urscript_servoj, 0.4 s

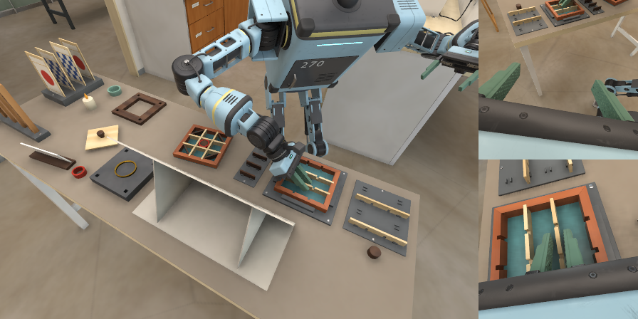R joints 105 63 -86 105 -90 34 -15, 588 -227 30, 47 58 -67, 78 -63 0, 18. L joints 9 66 46 134 -60 70 -44, 369 297 199, 36 -78 -52, -93 -32 -17, 110. Torso joints 338. Base. Camera 970 -506 623, -65 12 -75, 17 98 1
servoj([1.8375, 1.0919, -1.5093, 1.8348, -1.5644, 0.5878, -0.2538]) # right
rq_move(213) # right
servoj([0.1594, 1.1441, 0.7987, 2.3470, -1.0546, 1.2270, -0.7635]) # left
rq_move(0) # left
set_torso([0.338])
set_base([0.000, 0.000, 0.0000])

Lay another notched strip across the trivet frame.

servoj([1.9037, 1.0338, -1.4748, 1.8352, -1.5962, 0.6703, -0.1513]) # right
servoj([0.1596, 1.1452, 0.7963, 2.3444, -1.0544, 1.2263, -0.7657]) # left
set_base([0.000, 0.000, -0.0001])
